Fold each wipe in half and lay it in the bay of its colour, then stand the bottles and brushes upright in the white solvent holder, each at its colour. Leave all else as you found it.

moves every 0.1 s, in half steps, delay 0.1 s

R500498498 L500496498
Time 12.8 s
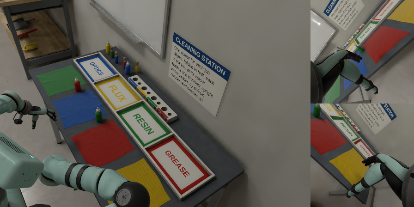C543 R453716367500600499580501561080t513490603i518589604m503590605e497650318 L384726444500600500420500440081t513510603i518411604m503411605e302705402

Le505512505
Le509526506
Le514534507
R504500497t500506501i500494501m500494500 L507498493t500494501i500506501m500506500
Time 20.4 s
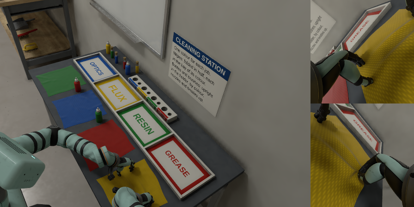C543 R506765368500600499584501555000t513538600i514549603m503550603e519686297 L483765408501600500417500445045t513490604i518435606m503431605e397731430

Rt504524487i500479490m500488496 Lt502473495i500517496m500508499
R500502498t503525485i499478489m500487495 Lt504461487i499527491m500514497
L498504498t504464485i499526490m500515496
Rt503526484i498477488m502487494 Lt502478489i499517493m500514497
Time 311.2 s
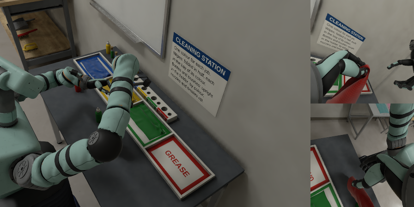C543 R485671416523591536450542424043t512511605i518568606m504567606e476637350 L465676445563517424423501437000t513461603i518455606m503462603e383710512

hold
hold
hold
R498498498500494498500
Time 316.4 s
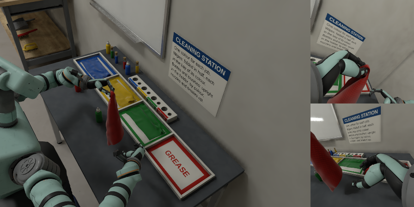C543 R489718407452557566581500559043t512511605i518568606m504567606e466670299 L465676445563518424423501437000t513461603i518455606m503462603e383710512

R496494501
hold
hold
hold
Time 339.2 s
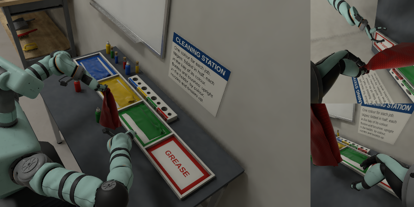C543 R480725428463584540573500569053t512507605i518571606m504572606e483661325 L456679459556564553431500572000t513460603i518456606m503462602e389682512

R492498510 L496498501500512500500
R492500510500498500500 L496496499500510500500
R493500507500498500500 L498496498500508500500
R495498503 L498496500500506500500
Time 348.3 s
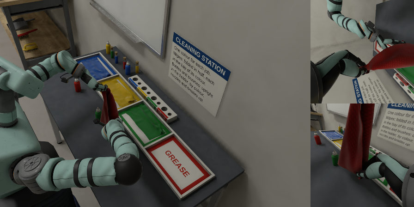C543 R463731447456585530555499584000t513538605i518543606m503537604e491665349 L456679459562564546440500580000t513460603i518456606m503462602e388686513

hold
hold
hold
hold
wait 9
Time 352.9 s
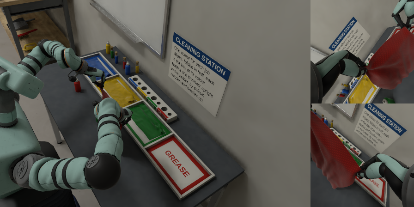C543 R479700429485598516576501565000t513538605i518543606m503537604e477643334 L449688471514599502407514465000t513460603i518456606m503463603e376670517

R503480493497504496500 L498510502484482503500
R501480496495504495500 L498510500486482503500
R502484498495504495500 L498508500488484500500
R500486498497504496500 L498508500488488500500
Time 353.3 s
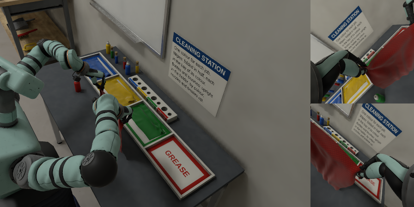C543 R480697428489598514578500562000t513538605i518543606m503537604e475641334 L449691471513599492413507451000t513460603i518456606m503463603e375670517

R500486498 L498508500490488502500
R500486498498502498500 L498506500492490502500
R499490496497502496500 L498502498494492501500
R500492498 L498502498494492501500
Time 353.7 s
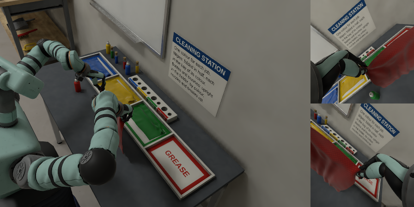C543 R480695428491599512580500560000t513538605i518544606m503537604e474639334 L449693471512598486418502443000t513460603i518456606m503463603e374670517

R500492498500502498500 L498502498496494501500
hold
L498498500498500500500
hold
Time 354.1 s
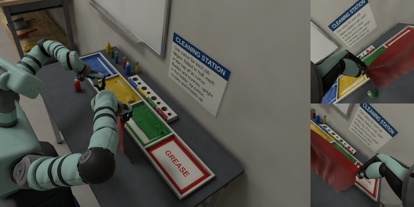C543 R481694428492599512580499560000t513538605i518544606m503537604e473639335 L449694471512598484420500440000t513460603i518456606m503463603e375669517

hold
hold
hold
hold
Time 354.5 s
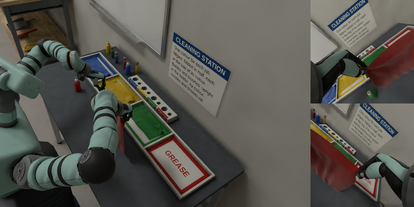C543 R481694428492599512580499560000t513538605i518544606m503537604e473639335 L449694471512598483420500440000t513460603i518456606m503463603e374670517

hold
B500494500
B500482500
L502496491 B500470500
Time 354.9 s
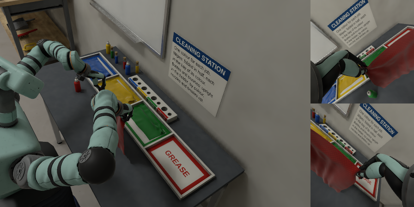C543 R481694428492599511580499560000t513538605i518544606m503537604e474639334 L449694470513598483420500441000t513460603i518456606m503463603e375670516

B499460500
B499451500
B500444499
B500439499
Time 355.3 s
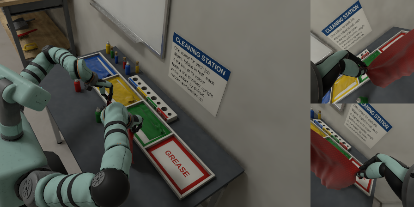C543 R493694411492599512580499560000t513538605i518544606m503537604e484639320 L461694454512598483420500441000t513460603i518456606m503463603e386669502

B499437500
B499438500
B499442499
B499447499
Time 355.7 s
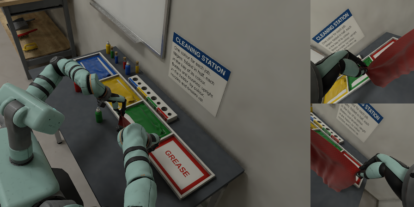C543 R510694388492599512580499560000t513538605i518544606m503537604e500639298 L478694431512598483420500441000t513460603i518456606m503463603e402670480

B500455500
B500465500
R493496507 B500476500
B500488500
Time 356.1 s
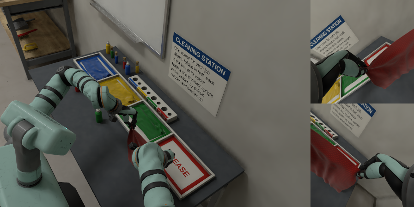C543 R521694373492599512580499559000t513538605i518544606m503537604e512639282 L490694416512598483419500441000t513460603i518456606m503463603e414670464

hold
hold
hold
hold
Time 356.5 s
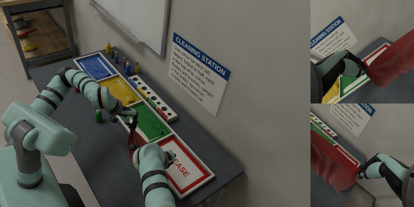C543 R521694373492599512580499559000t513538605i518544606m503537604e514638280 L489694416512598483419500441000t513460603i518456606m503463603e415670462

hold
hold
hold
hold
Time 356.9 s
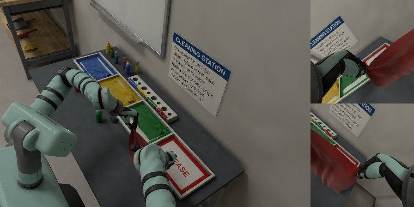C543 R522694372492599512580499559000t513538605i518544606m503537604e514639279 L490694415512598483419500441000t513460603i518456606m503463603e416670462

hold
hold
hold
hold
hold
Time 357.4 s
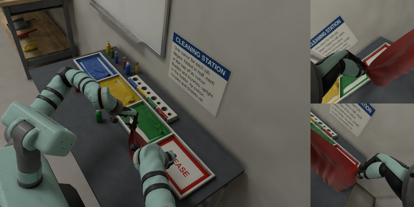C543 R522694373492599512580499559000t513538605i518544606m503537604e514639279 L490694416512598483419500441000t513460603i518456606m503463603e416670462

hold
hold
hold
hold
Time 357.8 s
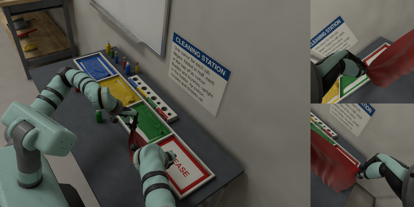C543 R522694373492599512580499559000t513538605i518544606m503537604e514639279 L490694416512598483419500441000t513460603i518456606m503463603e416670462

hold
hold
hold
hold
hold
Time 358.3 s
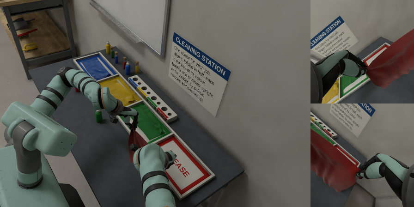C543 R522694373492599512580499559000t513538605i518544606m503537604e514639279 L490694416512598483419500441000t513460603i518456606m503463603e416670462

hold
hold
hold
hold
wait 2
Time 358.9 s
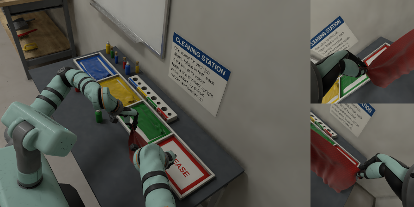C543 R522694373492599512580499559000t513538605i518544606m503537604e514639279 L490694416512598483419500441000t513460603i518456606m503463603e416670462

hold
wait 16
R500500502 L503500504
R505502507 L505502507
R508504511 L510506510502500502500
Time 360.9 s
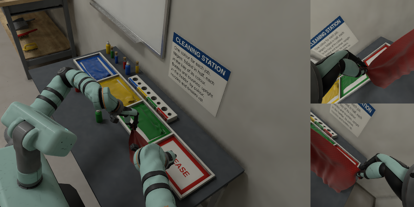C543 R522694373492599512580499559000t513538605i518544606m503537604e514639280 L491694416512598483419500441000t513460603i518456606m503463603e416670462

R511506512 L513508514
R513510516 L516510517
R516512517 L518510519502498502500
R518514519498500500500 L521514522
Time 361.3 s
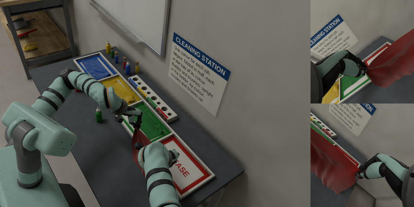C543 R525697377492599512580500559000t513538605i518544606m503537604e516639283 L494697420511598484419500441000t513460603i518456606m503463603e417672462

R520516520 L523518522502500500500
R522520520 L525520522
R524522518 L524522520
R524524518 L524524518
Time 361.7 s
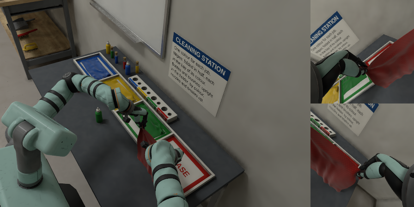C543 R530701381492599510580501560000t513538605i518544606m503537604e518640289 L500701425510598485420500441000t513460603i518456606m503463603e419677462

R522524518 L522524518
R524522518 L524522518
R526518519 L526520519
R529514521502500498500 L527514521502500498500
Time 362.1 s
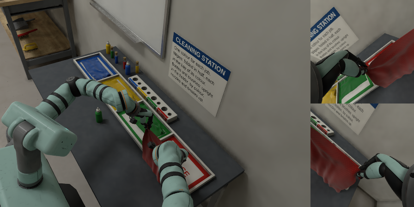C543 R536707386492599510580501560000t513538605i518544606m503537604e521643294 L506707429510598486420500441000t513460603i518456606m503463603e421682462

R531510522503500495500 L529510523504498497500
R529508523503502495500 L531510522503498495500
R529508521503502495500 L529508523503500495500e517528493
R531510522503500495500e507512527 L529508523503500495500
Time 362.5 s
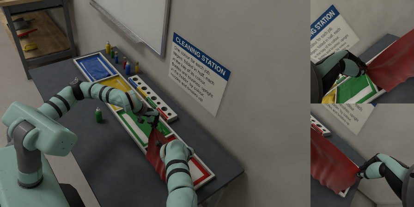C543 R543710391494599512581498559000t513538605i518544606m503537604e523645299 L513710435512598487420502440000t513460603i518456606m503463603e424686461

R531508522503500495500e506510529 L529510525503498495500
R531508522503502495500 L531508522503498495500
R531508522504502497500 L529508523503498495500
R529508523503500495500 L529510523503498495500
